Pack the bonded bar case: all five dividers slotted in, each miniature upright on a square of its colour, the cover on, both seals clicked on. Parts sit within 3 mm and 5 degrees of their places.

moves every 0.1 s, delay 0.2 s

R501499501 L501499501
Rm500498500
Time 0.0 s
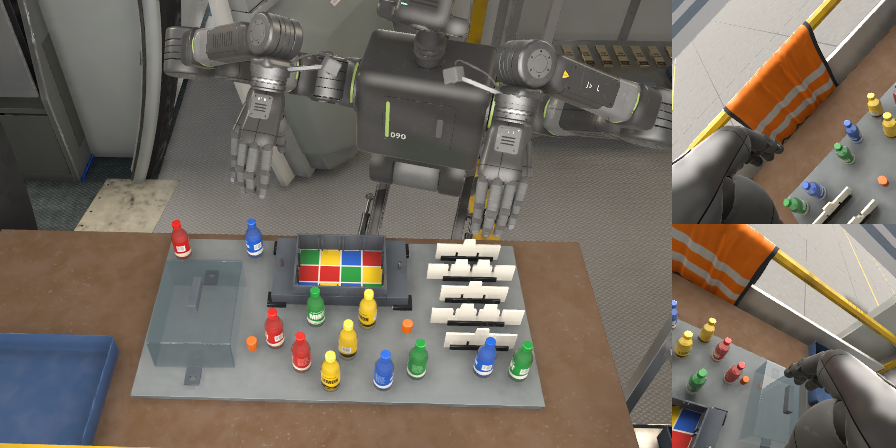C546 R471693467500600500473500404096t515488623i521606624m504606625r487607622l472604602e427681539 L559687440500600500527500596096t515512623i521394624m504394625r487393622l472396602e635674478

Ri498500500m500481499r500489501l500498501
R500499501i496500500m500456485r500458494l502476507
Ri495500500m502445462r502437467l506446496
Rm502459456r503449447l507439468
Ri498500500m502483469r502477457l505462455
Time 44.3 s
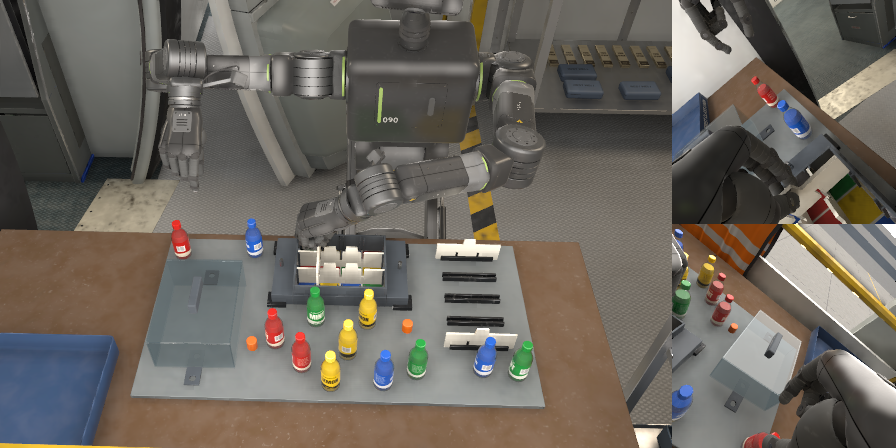C546 R433717487500600494497494400020t515523625i515571625m506544575r490540566l478539560e405714573 L491741467497600508598504480000t516459625i521444626m504446625r490460566l478461559e584706490

L502502503496500500500
L501502504496500500500
L501502505496500501500
L501501504497500501500
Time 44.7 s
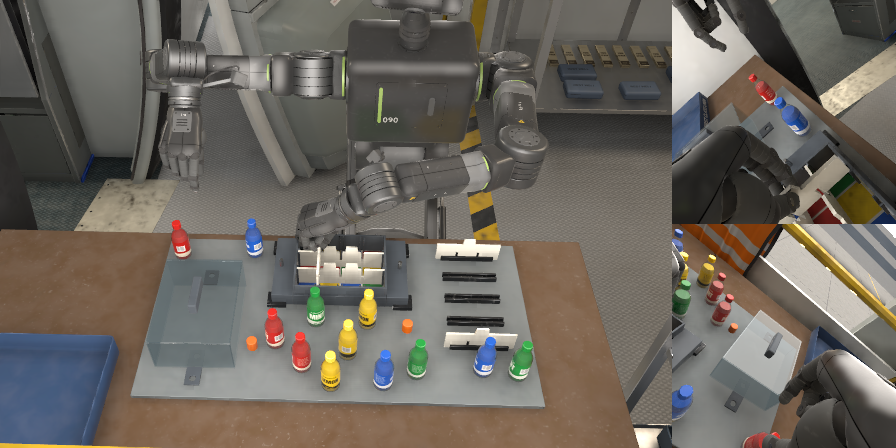C546 R433717487500600494497494400020t515523625i515571625m506544575r490540566l478539560e405714573 L491743468497600503598503480000t516459625i521444626m504446625r490460566l478461559e586706490

hold
hold
L501502501
L501507501
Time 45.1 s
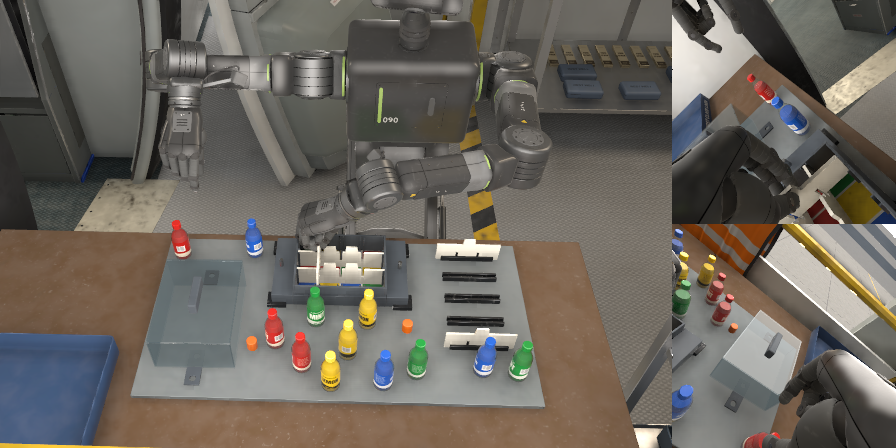C546 R433717487500600494497494400020t515523625i515571625m506544575r490540566l478539560e405714573 L491743469496600501598504480000t516459625i521444626m504446625r490460566l478461559e587706489

L501515501
L501519501
L501518501e499507499
L501514501
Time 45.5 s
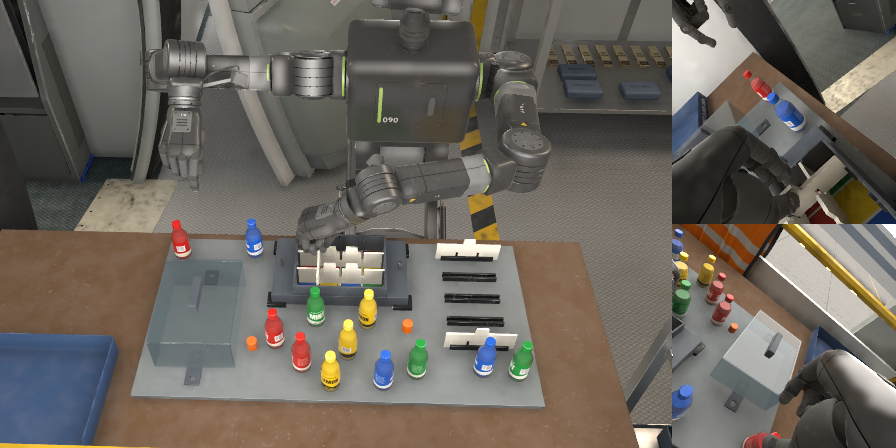C546 R433717487500600494497494400020t515523625i515571625m506544575r490540566l478539560e405714573 L491748469497600501598504480000t516459625i521444626m504446625r490460566l478461559e588709489

L501507501
hold
L501499501
hold
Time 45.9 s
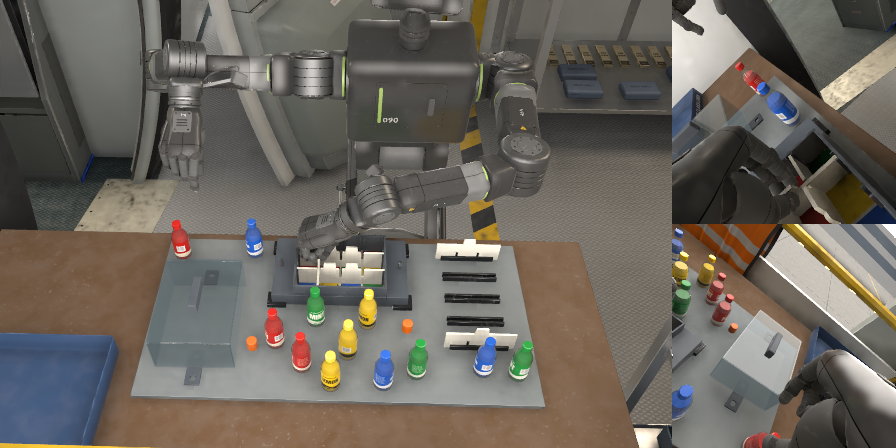C546 R433717487500600494497494400020t515523625i515571625m506544575r490540566l478539560e405714573 L491752469497600501598504480000t516459625i521444626m504446625r490460566l478461559e588710489

hold
L501499501500501500500t499500499i500502499m500501499
L501499501500502500500t500501500i500501500m500501500
L501498501500501500500i500499500m500499500
L501498501500499500500t500501500i500498500m500498500
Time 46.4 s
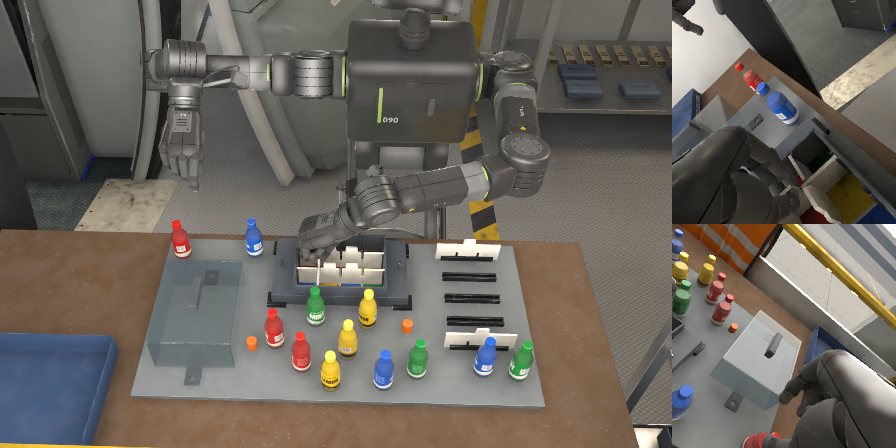C546 R433717487500600494497494400020t515523625i515571625m506544575r490540566l478539560e405714573 L491752469497600501598504479002t515461625i521443626m504446624r490460566l478461559e588710489

L501497501t500501500i500497500m500497500
L501496501500499500500t500502500i499497500m500497500
L502490501500498500500t500506500i501496500m500494501
L503485502500496500500m501496501
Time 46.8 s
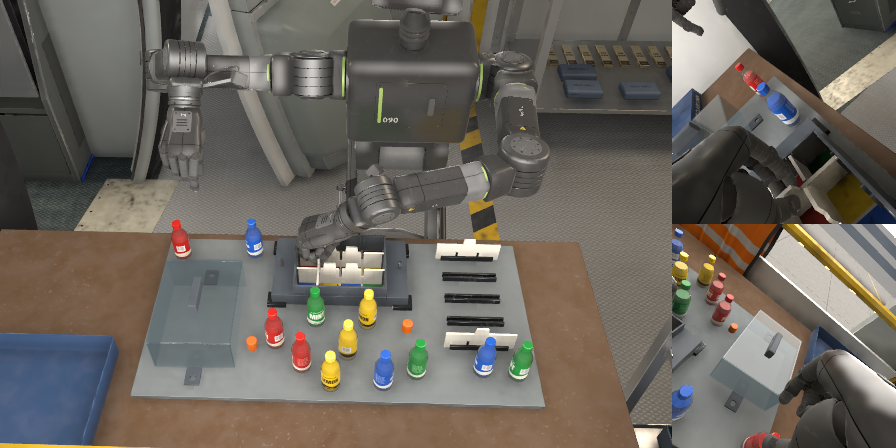C546 R433717487500600494497494400020t515523625i515571625m506544575r490540566l478539560e405714573 L491752469497600501598503480006t516462625i521440626m504443625r490460566l478461559e588710489

L510481502499491500500i502499500m502497501
L519481504499485500500i502500500m502499500
L528484505500481500500e537474503
L532489506500480501500e539474505
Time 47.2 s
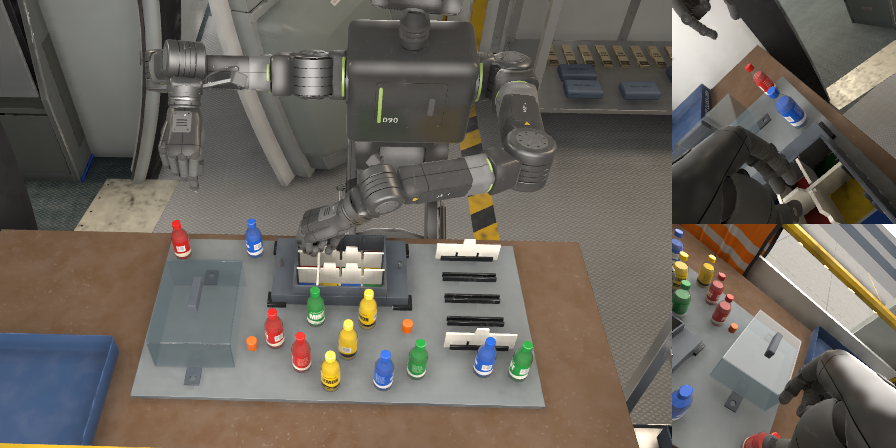C546 R432717487500600494497494400020t515523625i515571625m506544575r490540566l478539560e405714573 L494746469497600500600503491014t515468625i523438626m506439626r490460566l478461559e594705489

L534494506500479500500e539478507
L534497506500479500500e536479509
L533499506500480500500e532478511
L534500506500480500500
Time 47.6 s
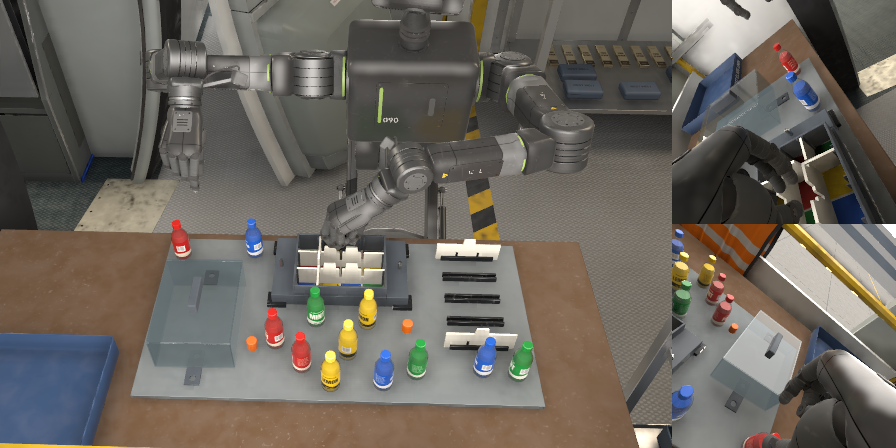C546 R433717487500600494497494400020t515523625i515571625m506544575r490540566l478539560e405714573 L507743471496600499598504519014t516468625i524438626m506439625r490460566l478461559e609695492

L534500506500480500500
L534500506500479500500
L534500505500479500500
L534500505500479500500e522484515
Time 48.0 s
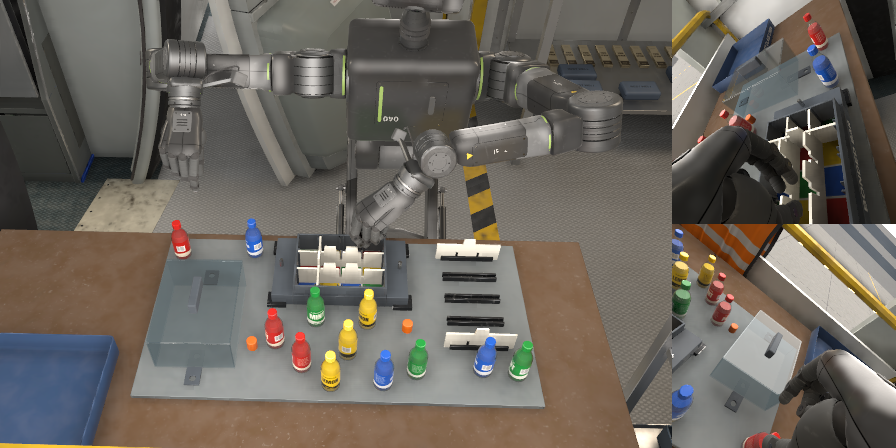C546 R433717487500600495497495400020t515523625i515571625m506544575r490540566l478539560e405713573 L520744473497600497589504545014t516468625i524438626m506439625r490460566l478461559e621688497

L534500506500479500500e521486515
L534500506500479500500e519487515
L534500506500480500500
L533500505500480500500
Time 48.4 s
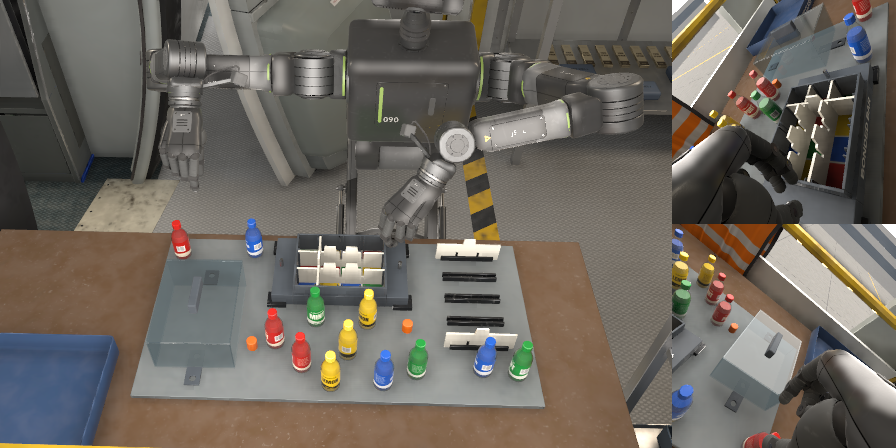C546 R433717487500600494497494400020t515523625i515571625m506544575r490540566l478539560e405714573 L533744475497600496573505569014t516468625i524438626m506439625r490460566l478461559e630682503

L534500506500479500500
L534500506500479500500
L534500506500480500500
L533500505500480500500e514496512
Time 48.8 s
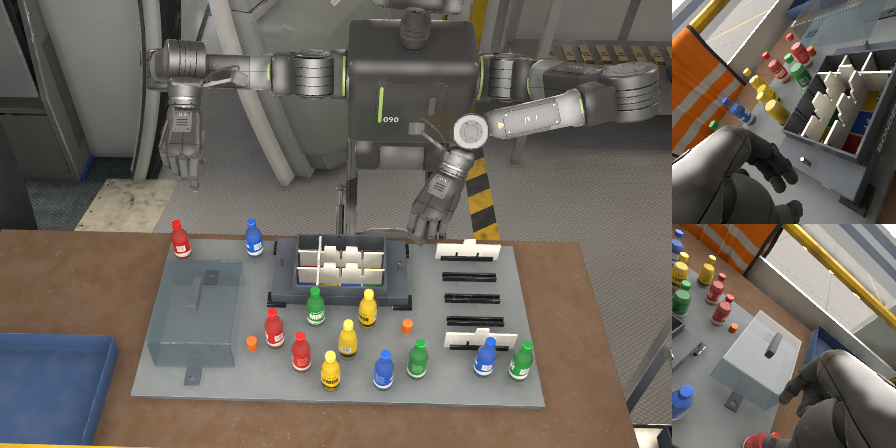C546 R433717487500600494497494400020t515523625i515571625m506544575r490540566l478539560e405714573 L548744477498600495548505588014t516468625i524438626m506439625r490460566l478461559e638681508

L533501505500480500500e512495512
L533502505500480500500e511495512
L533503505500480500500
L530506505500481500500
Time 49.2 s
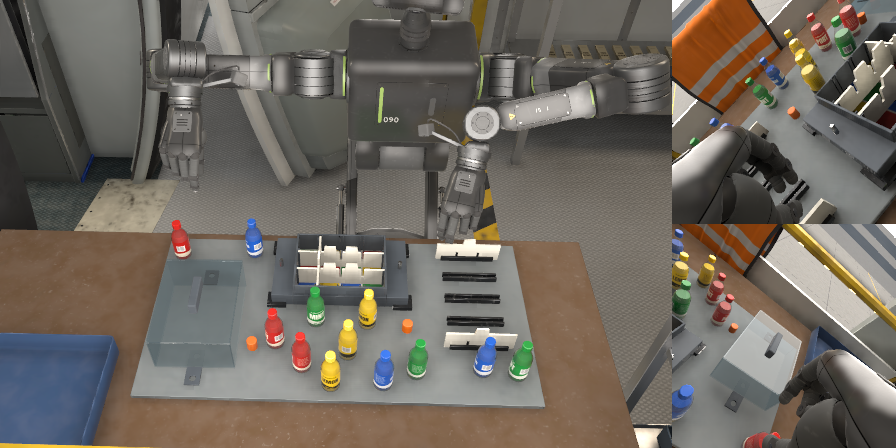C546 R433717487500600494497494400020t515523625i515571625m506544575r490540566l478539560e405714573 L561745479498600494522506597014t516468625i524438626m506439625r490460566l478461559e644679513

L521508504500485500500
L512509502500490499500
L505506501501495499500
L502502500
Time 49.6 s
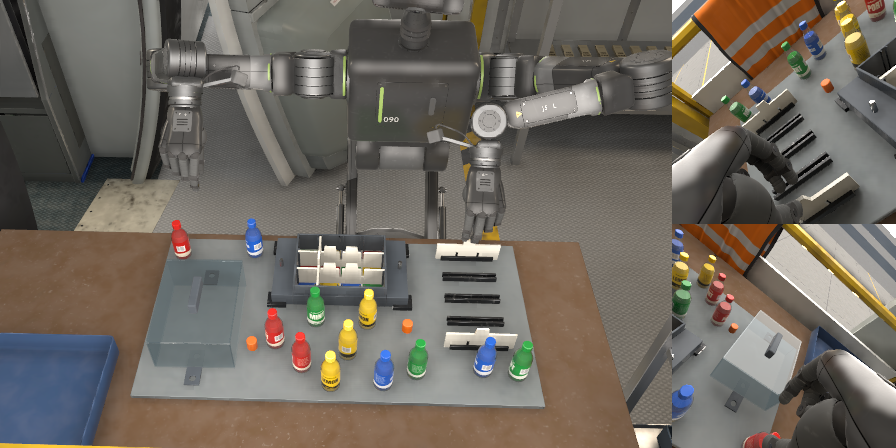C546 R433717488500600494497494400020t515523625i515571625m506544575r490540566l478539560e405714573 L568748480499600494505506600014t516468625i524438626m506439625r490460566l478461559e646680514

hold
hold
L501504500
L501509500
L500512500
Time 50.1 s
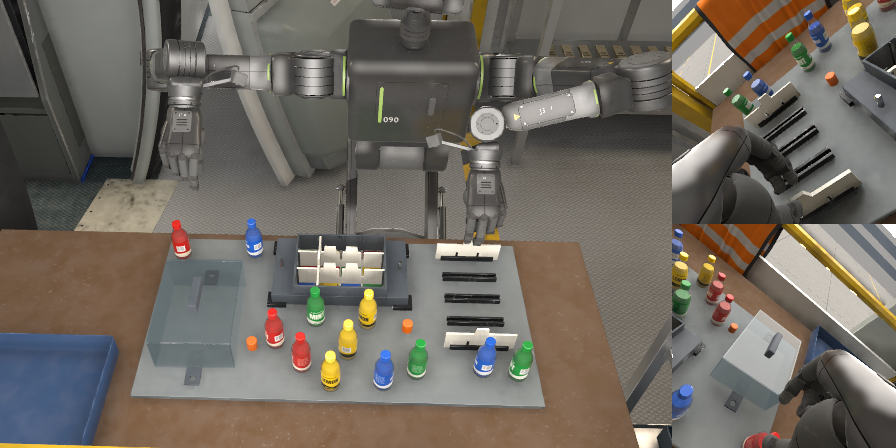C546 R433717487500600494497494400020t515523625i515571625m506544575r490540566l478539560e405714573 L568749480500600495503505600014t516468625i524438626m506439625r490460566l478461559e646681514

L501511500
L501507500
hold
hold
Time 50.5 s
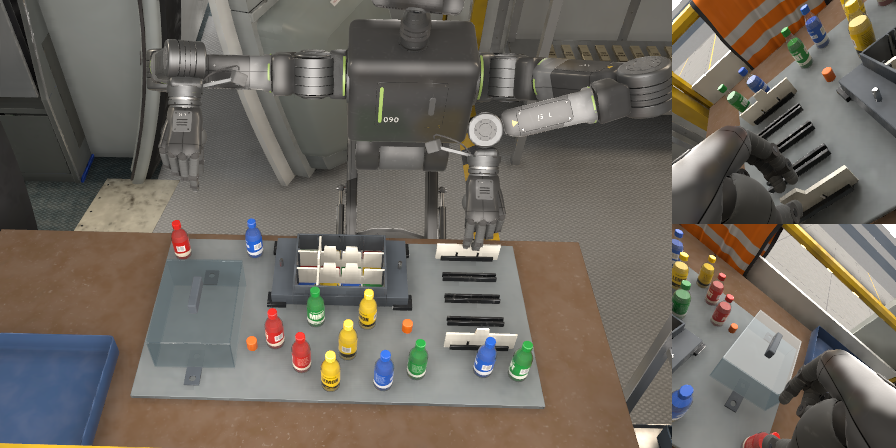C546 R433717487500600494497494400020t515523625i515571625m506544575r490540566l478539560e405714573 L568753479500600495503505600014t516468625i524438626m506439625r490460566l478461559e645683512

hold
Lt500494500i498503500m499504500
hold
Lt500493500m499504500
Lt500495499i499504499m499505498
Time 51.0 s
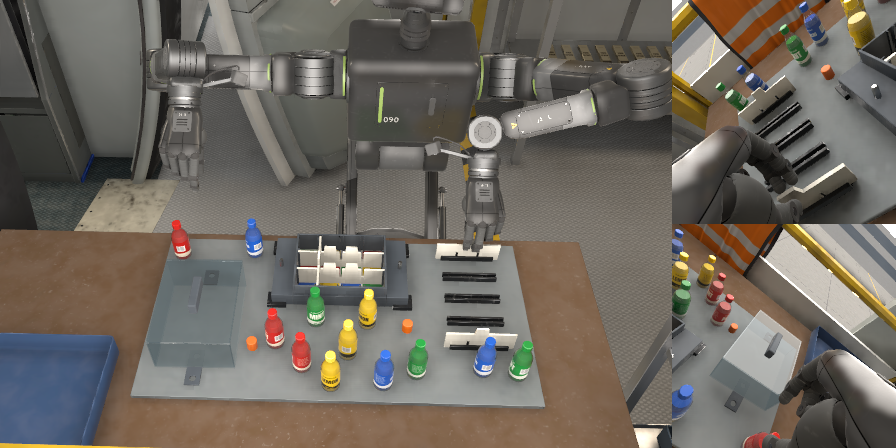C546 R433717487500600494497494400020t515523625i515571625m506544575r490540566l478539560e405714573 L568753480500600495503505600008t516464625i522440626m505442625r490460566l478461559e645683512

Li499504499m499505498
Lt500497499i500504499m499505498
Lt500496498i500504499m499505498
Lt500494498
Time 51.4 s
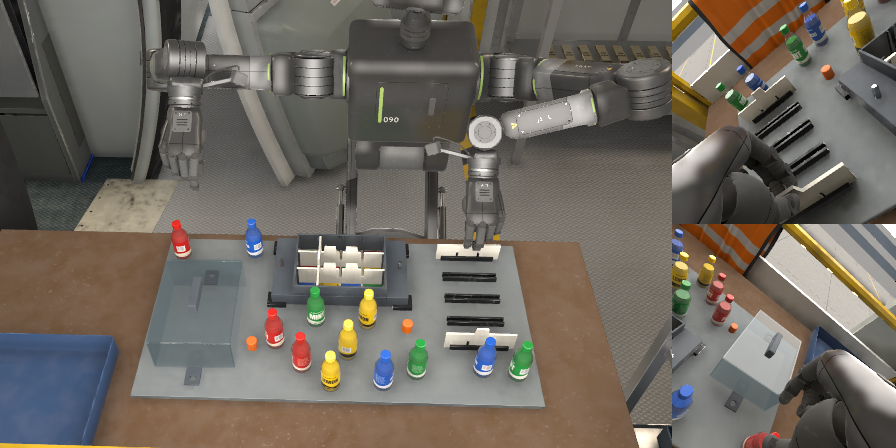C546 R433717487500600494497494400020t515523625i515571625m506544575r490540566l478539560e405714573 L568753480500600495503505600002t515461624i521444625m504445624r490460566l478461559e645683512

Lt500492497m500505498
Lt501490497i499503500m501505498
Lt501489497
hold
